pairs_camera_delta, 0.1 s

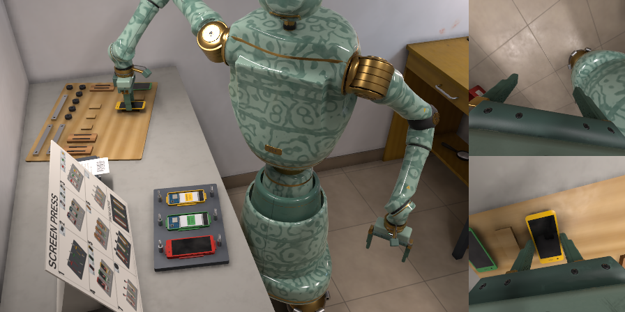R -391 -199 1731, 0 79 61, 3 61 -79, 51. L 514 323 1565, 0 79 61, -87 -30 38, 110. Base. Camera 1744, 0 -79 -61

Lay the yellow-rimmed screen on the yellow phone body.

R: position x=+0 y=-1 z=-1 rotation rx=+0.0 ry=+0.0 rz=+0.0 grip=-3 | L: position x=+0 y=+0 z=+0 | base forward=+0 left=+0 turn_left=+0.0
